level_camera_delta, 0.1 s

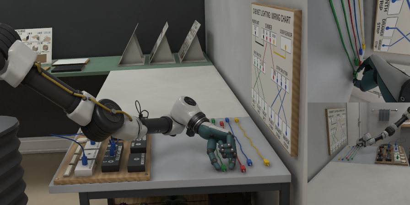R 181 527 1231, -1 66 -75, 100 0 -1, 11, tips 15 28 124, 15 66 125, 6 44 74, -10 40 66, -22 39 60. Base. Camera 1363, -1 25 97, 100 6 0

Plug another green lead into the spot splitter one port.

R500505508500500500499t501500500i499501500m500500500r500500500l500500500 B500500500
